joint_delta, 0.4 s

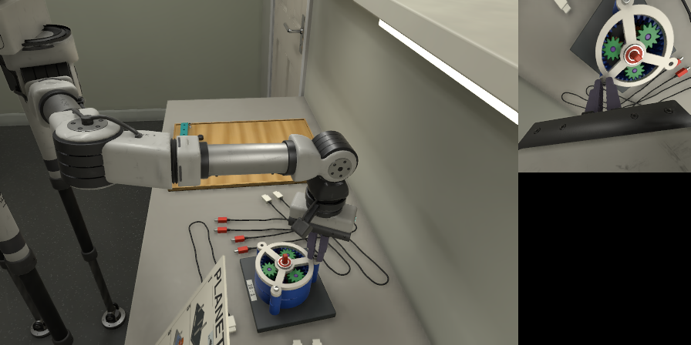R joints 68 95 -96 74 -84 86 122, 766 -327 93, 0 0 -100, -89 46 0, 8. Torso joints 634. Base. Camera 587 -802 641, 11 80 -59, 99 -12 2

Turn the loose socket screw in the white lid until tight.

R500499501501499501433492 B500500500
